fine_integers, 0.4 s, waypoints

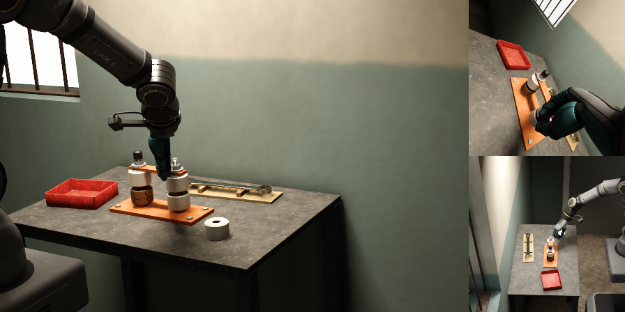R 452 -52 904, 1 0 -100, 85 53 0, 10, tips 12 28 104, 20 50 105, 6 52 105. Base. Camera -609 -860 1319, 82 50 -28, 51 -86 -6
45212,-5234,90420,15162,27432,-14,1044,1190,2800,10442,1970,5023,10492,572,5185,10547,0,0,0

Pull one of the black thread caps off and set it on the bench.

41738,-5914,82906,11209,29326,-33,0,1296,3499,10242,1877,4719,10432,553,4683,10333,-9,-1,0
